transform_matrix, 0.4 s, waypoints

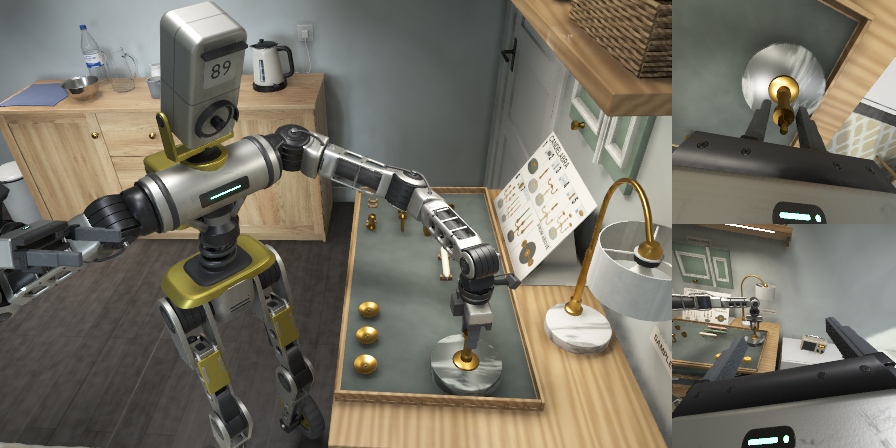R 260 -298 521, 69 72 -7, 69 -63 36, 110. L 570 283 130, 0 0 -100, 78 -62 0, 36. Base. Camera 992 -391 983, -64 50 -58, 64 76 -6
right matrix: -0.210 0.689 0.694 0.260 0.295 -0.632 0.717 -0.298 0.932 0.355 -0.070 0.521; gripper: 0.110
left matrix: 0.622 0.783 0.003 0.570 0.783 -0.622 0.001 0.283 0.003 0.002 -1.000 0.130; gripper: 0.036
base: 0.000 0.000 0.000

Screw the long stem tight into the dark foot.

left matrix: 0.529 0.849 0.003 0.570 0.849 -0.529 0.001 0.283 0.003 0.002 -1.000 0.130
